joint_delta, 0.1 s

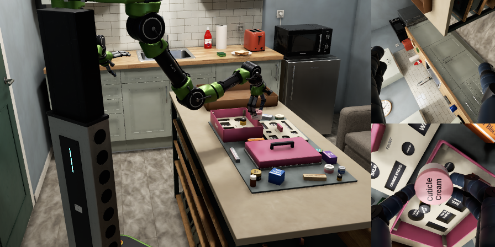R joints 23 26 82 9 -69 165, 643 -448 142, -1 -1 -100, -99 16 1, 45, tips 0 -31 145, 12 31 147, -12 31 147. L joints 26 -3 142 0 -109 -48, 499 350 315, 89 -10 -45, -36 45 -81, 126, tips 0 75 145, 12 -74 147, -12 -74 147. Torso joints 756. Base. Camera -1055 -1222 827, 75 54 -38, 58 -82 -2

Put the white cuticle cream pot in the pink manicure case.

R430529451499525508485t500508499i500494499m500493499 L501500500501500500500 B500500500
